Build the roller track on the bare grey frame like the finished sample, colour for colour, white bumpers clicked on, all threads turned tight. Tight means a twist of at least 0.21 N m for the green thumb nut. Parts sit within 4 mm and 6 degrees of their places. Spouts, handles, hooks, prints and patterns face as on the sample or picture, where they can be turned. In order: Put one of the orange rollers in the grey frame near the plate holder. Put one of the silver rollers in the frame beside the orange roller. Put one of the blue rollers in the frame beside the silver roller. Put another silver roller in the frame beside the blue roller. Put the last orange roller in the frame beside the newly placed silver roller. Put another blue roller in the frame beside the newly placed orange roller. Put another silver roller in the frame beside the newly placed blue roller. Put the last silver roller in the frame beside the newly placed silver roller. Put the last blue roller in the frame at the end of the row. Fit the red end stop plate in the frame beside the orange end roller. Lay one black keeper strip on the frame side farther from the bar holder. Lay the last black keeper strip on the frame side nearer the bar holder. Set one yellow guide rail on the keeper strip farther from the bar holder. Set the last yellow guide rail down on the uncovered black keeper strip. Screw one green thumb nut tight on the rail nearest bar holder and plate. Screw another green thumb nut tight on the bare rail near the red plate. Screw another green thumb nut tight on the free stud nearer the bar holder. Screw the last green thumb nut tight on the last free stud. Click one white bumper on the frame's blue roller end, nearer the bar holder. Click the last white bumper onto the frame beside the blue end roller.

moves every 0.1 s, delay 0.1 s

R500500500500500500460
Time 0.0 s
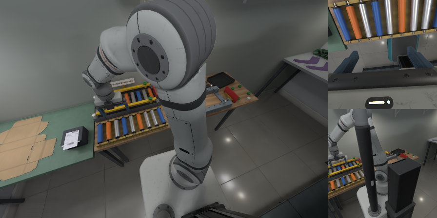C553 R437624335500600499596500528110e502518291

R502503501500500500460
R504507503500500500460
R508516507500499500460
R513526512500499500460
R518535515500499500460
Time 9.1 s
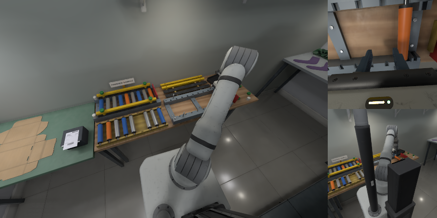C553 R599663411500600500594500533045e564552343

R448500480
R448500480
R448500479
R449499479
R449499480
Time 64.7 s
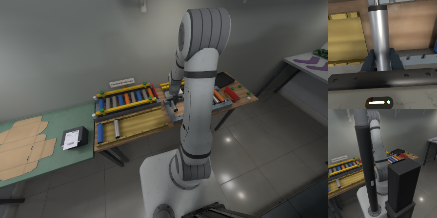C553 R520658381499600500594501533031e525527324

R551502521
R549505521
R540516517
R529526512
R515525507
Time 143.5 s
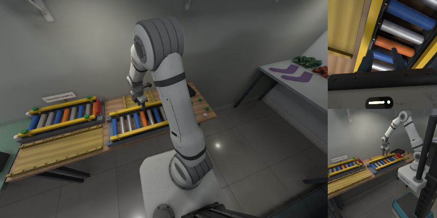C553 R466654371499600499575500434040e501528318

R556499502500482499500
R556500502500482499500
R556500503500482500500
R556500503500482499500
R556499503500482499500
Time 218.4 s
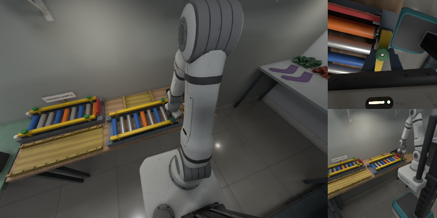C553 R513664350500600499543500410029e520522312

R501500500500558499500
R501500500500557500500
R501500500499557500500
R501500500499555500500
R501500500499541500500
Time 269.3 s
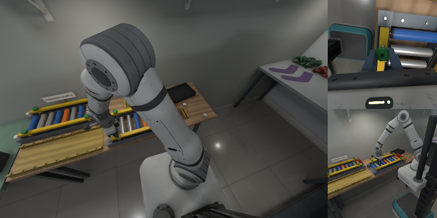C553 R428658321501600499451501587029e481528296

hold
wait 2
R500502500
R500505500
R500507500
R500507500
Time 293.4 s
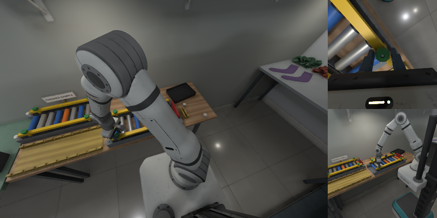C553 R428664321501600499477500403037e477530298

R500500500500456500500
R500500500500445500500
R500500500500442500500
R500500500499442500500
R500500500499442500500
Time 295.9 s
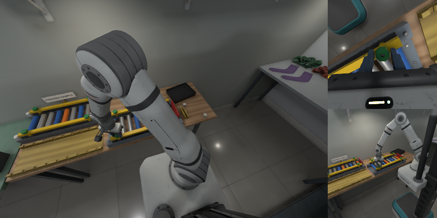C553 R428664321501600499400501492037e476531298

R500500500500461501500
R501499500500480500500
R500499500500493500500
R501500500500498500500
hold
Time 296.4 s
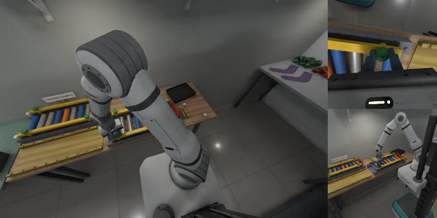C553 R428664321500600499415500447029e477530298

hold
R501500500500500500490
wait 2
R501500500500523500500
R501500500500546500500
R501500500500556500500
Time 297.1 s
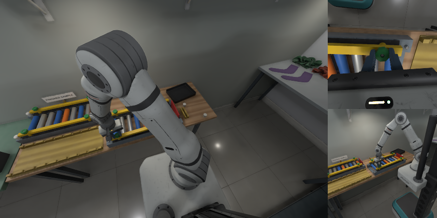C553 R428664321500600499403500475029e477530298

R501500500500557500500
R501500500500557500500
R501500500500557500500
R501500500500557500500
R501500500500558500500
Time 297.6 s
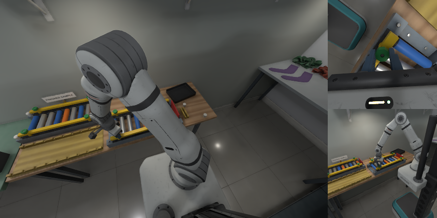C553 R428664321500600500428500569029e477530298

R501500500500558500500
R501500500500557500500
R501500500500557500500
R501500500500557500500
R501500500500557500500
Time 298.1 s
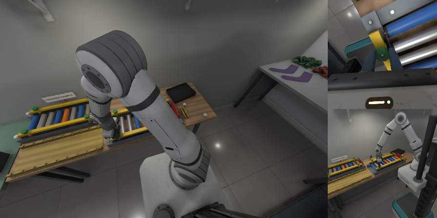C553 R428664321500600500521500598029e477531298

R501500500500557500500
R501500499500558500500
R501500499500558500500
R501500499500557500500
R501500499500557500500
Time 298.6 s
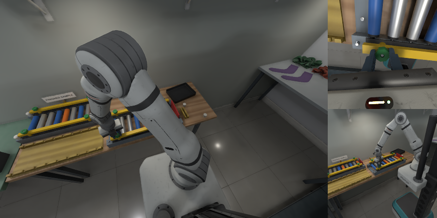C553 R428664321501600500595500533029e476531298

R501500499500557500500
R501500499500557500500
R501500499500557500500
R501500499500558500500
R501500499500558500500
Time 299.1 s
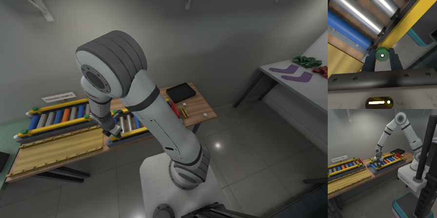C553 R428664321501600499577499436029e476531298

R501500499500554500500
R501500499500537500500
R501500500500519500500
R501500500500509500500
hold
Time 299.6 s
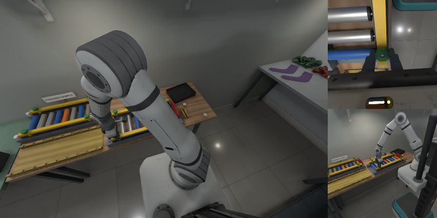C553 R428664321500600499533499406029e476531298

hold
R501500500500502500511
hold
hold
hold
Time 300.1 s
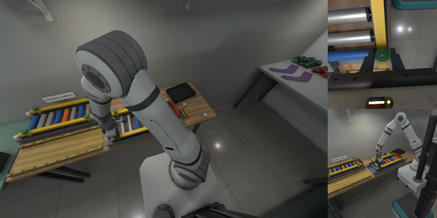C553 R428664321501600499532499405040e476531298

R499498500
R500493500
R501487500
R507479504500498500500
R515474511500496500497
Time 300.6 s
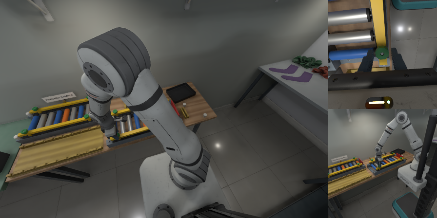C553 R429659322500600500532499405040e480528297

R529481520500493500500
R540493527500490500500
R545500531500488500500
R545500531500488499500
R545500531500488499500
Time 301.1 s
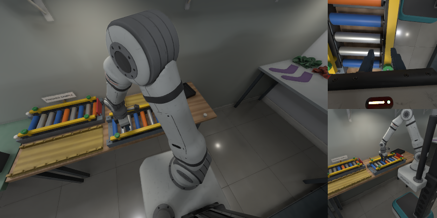C553 R448655335500600499548499412037e493523300

R545500531500488499500
R546500531501488500500
R546500531501488500500
R545500531500489499500
R545500532500489499500
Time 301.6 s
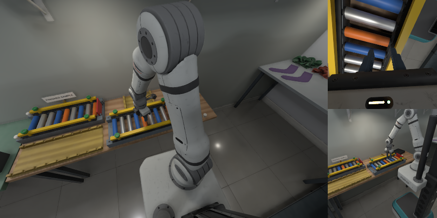C553 R472655351500600499566499425037e504522306

R545500532501488499500
R545499532501488500500
R545500532501488500500
R546500532500488499500
R546500532500488499500
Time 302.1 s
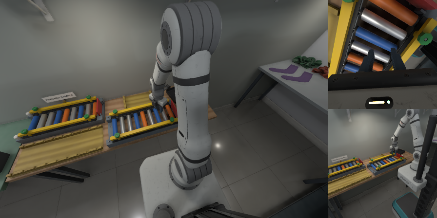C553 R495654368499600499580500440037e513523314

R545500532500488499500
R545500532501488499500
R545500532501488499500
R545500532501488500500
R545501531500488500500
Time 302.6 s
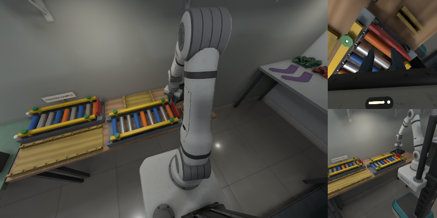C553 R518654384499600499591500459037e523527323

R545503531500489499500
R544506530500489499500
R540518527500490499500
R533530523500491500500
R521538515501494500500
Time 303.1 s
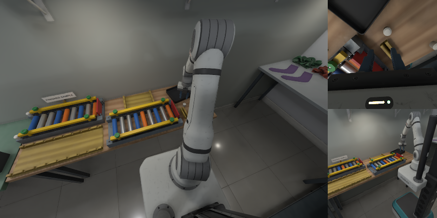C553 R539662399499600498597500478037e533536337

R511539508
R503531502501499499500
R500520501
R499509500
hold
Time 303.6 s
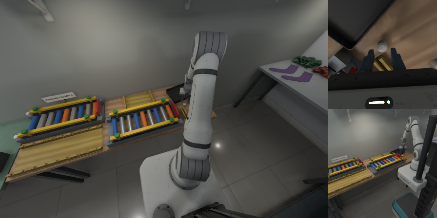C553 R542675401500600499598500480037e536544345

hold
R500504499
R500510499
R500517500
R500521501
R500519500
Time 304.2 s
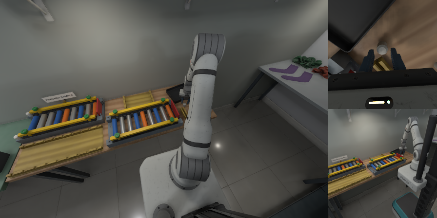C553 R542680401500600500598500480037e536548348

R500514499499500500478
R500507500
R500503500
hold
hold
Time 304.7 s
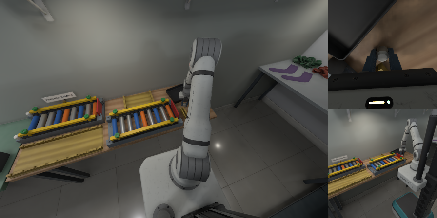C553 R542685402500600499598500480026e536550351

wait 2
R500494500
R500486500
R500472500
R500460499
R500450500
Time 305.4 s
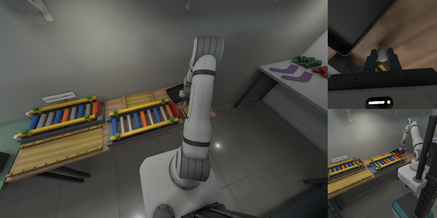C553 R542677401500600499598500480026e535544345

R496448499500501500500
R483454496500503500500
R468465491500506500500
R456480488500508500500
R449493487500509501500
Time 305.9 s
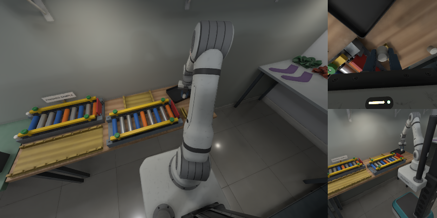C553 R533655399500600499597500474026e528532332

R447500486500509501500
R446501486500510500500
R446500485500510500500
R446500485500510501500
R447500486500509501500
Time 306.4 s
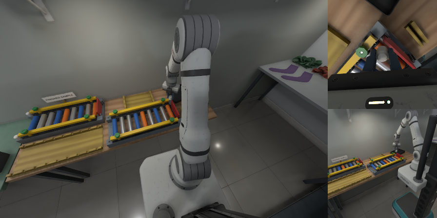C553 R508654392501600499591499459026e518530328

R447500486500509501500
R446500486500510501500
R446499485500510500500
R447499485499510500500
R447500486499509501500
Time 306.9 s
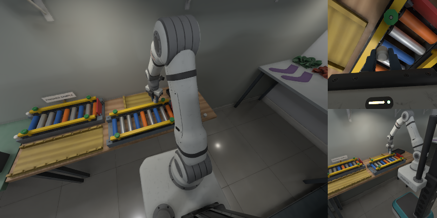C553 R477654383501600500582499443026e503530324

R447501486500509501500
R446500486500510501500
R446499485500510500500
R447500485500510500500
R446500486500510501500
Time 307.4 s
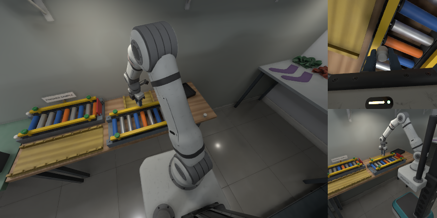C553 R449654375501600499570499429026e489534321

R446500486500509501500
R447500486500509500500
R447500485500510500500
R446500486500510501500
R447500486500509501500
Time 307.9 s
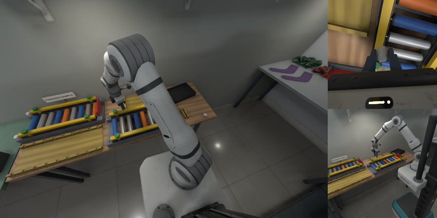C553 R421654368501600499556499417026e474541319

R448503486500509501500
R450509486500509500500
R463522489500507500500
R477532494500504501500
R491529498
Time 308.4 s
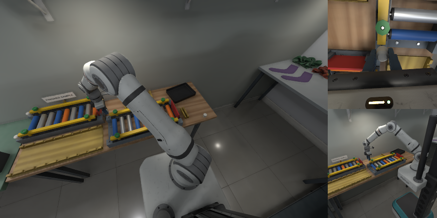C553 R398661361501600499544499410026e461553319

R497519499
R500509499500500500500
hold
hold
hold
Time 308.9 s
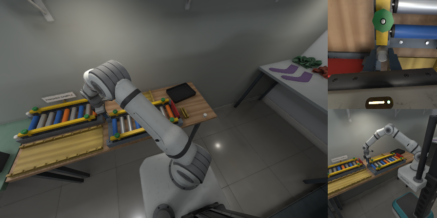C553 R396668361500600499543499410026e459556320

hold
R500502501
R500505501
R500508500
R501509500
R501509500
R500509500
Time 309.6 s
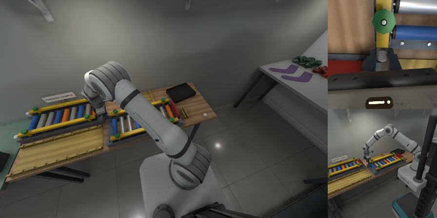C553 R396671361500600499543499410026e458558321

R500509500
R500510500
R500513500
R500516500
hold
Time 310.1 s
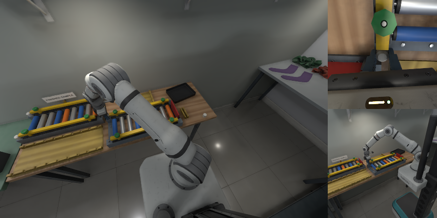C553 R395673362500600499543500410026e456559322

hold
R500511500
R500507500
R500503500
R500499500
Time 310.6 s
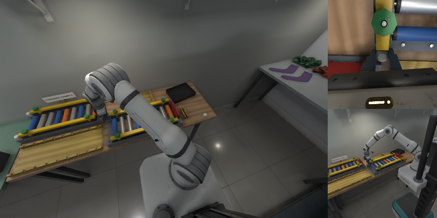C553 R396673362500600499543499410026e457559321

R500498500
hold
hold
R500498500500500499512
hold
R500498500500500500500
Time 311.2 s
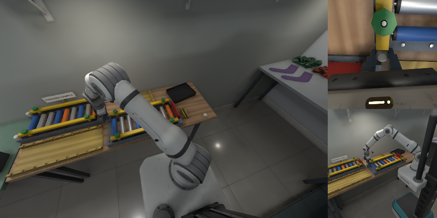C553 R396673361500600500543499410026e457558321

hold
hold
hold
R500497499
R500491499
R500479500
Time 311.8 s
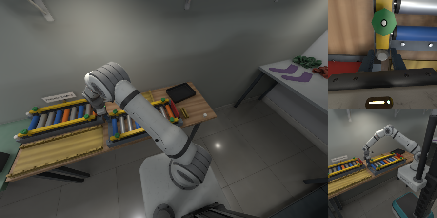C553 R396671361500600499543499410038e458557320

R500465500
R510461501500499500500
R525466501500498500500
R541478503500497500500
R551490504500496500500
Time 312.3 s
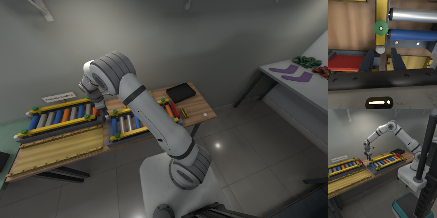C553 R405655362500600500545500411038e468545317

R555498503500495499500
R556500503500495499500
R557500504500495499500
R557500504500495500500
R556500504500495500500
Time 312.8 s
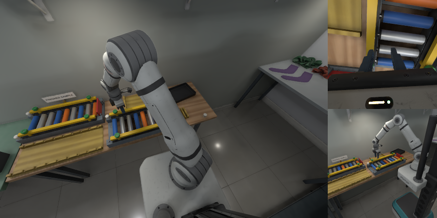C553 R435654364500600500553500415038e484534316

R556500503500495499500
R556500503500495499500
R556500504499495500500
R556499504500495500500
R557500504500495499500
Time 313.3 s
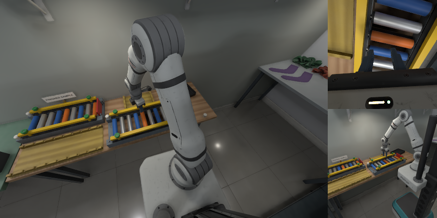C553 R464654366499600499561500421038e499527315

R556500503500495499500
R556500504500495499500
R556500504500495499500
R556499504500495499500
R556499504500495500500
